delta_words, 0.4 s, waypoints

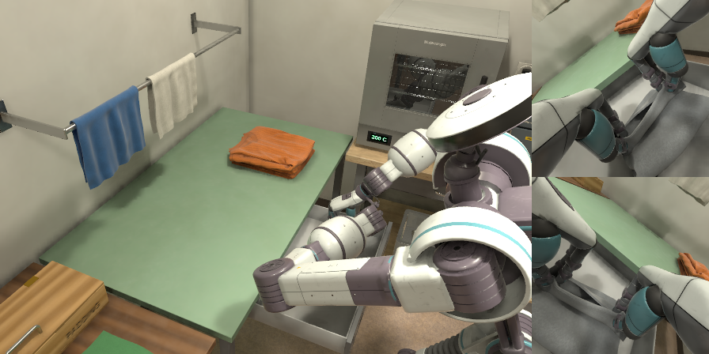R 308 1178 1356, 1 100 0, -98 1 22, 0, tips 21 41 153, 30 60 154, 6 57 152. L 275 1184 1206, 2 100 -2, 85 -3 -53, 0, tips 21 -40 153, 30 -61 154, 6 -59 153. Base. Camera 1938, 1 57 82, 100 -1 0

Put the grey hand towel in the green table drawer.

R left 31 down 26 away 6 ccw 1 tipleft 1t504529489i498480491m501494496 L left 28 down 22 away 5 ccw 1t504470489i499521490m501508496 B500500500
